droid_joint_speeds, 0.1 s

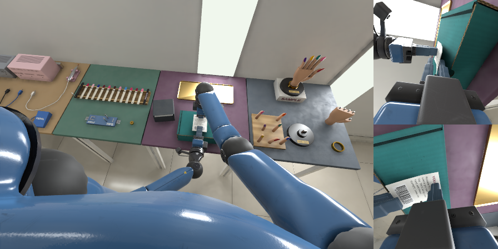R joints -28 39 45 -1 -82 -69, 591 51 87, 5 0 -100, 99 12 5, 0. L joints -43 -8 81 -90 -46 13, 499 41 99, 98 7 -21, -21 -3 -98, 16. Torso joints 775. Base. Camera 92 14 883, 47 11 -87, 23 -97 0

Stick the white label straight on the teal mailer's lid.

[0.00, 0.00, -0.01, 0.00, 0.00, 0.00, 1.00, -0.24, -0.20, 0.22, 0.09, -0.23, -0.02, 0.83, 0.000, 0.000, 0.000, 0.00]
